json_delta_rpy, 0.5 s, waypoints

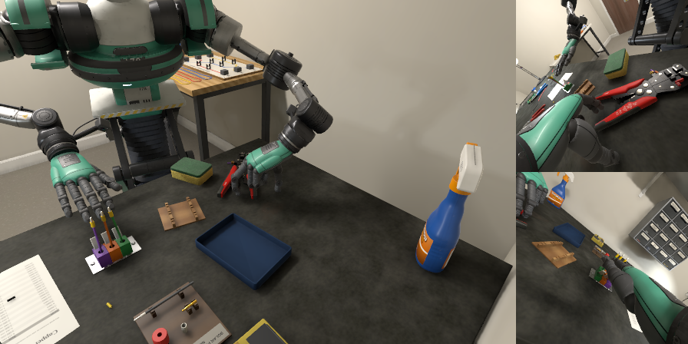R 458 -156 33, 34 9 -93, 90 24 36, 30, tips 55 104 74, 26 143 97, 4 153 102, -17 142 101, -40 123 85. L 513 197 18, -1 -8 -100, 27 96 -8, 84, tips 15 3 124, 24 -96 125, 6 -96 125, -10 -40 66, -21 -39 60. Base. Camera 1059 -67 457, -76 36 -54, 43 90 0

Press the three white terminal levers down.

{"right": {"position": {"x": 6.7, "y": 2.3, "z": -35.0}, "thumb": {"thumb_x": 0.2, "thumb_y": 0.4, "thumb_z": 0.7}, "index": {"index_x": 0.1, "index_y": 0.0, "index_z": 0.0}, "middle": {"middle_x": 0.1, "middle_y": 0.1, "middle_z": -0.1}, "ring": {"ring_x": -0.3, "ring_y": 2.5, "ring_z": -4.3}}, "left": {"position": {"x": 0.0, "y": -0.1, "z": 0.1}, "rotation": {"roll": -0.4, "pitch": -0.1, "yaw": -0.4}, "thumb": {"thumb_x": -0.3, "thumb_y": -0.1, "thumb_z": -0.5}, "index": {"index_x": 0.0, "index_y": 0.2, "index_z": 0.0}, "middle": {"middle_x": -0.1, "middle_y": 0.1, "middle_z": 0.0}, "ring": {"ring_x": -0.1, "ring_y": -0.3, "ring_z": 0.0}, "little": {"little_x": 0.7, "little_y": -0.1, "little_z": -0.4}}, "base": {"forward": 0.2, "left": -0.2, "turn_left": 0.0}}
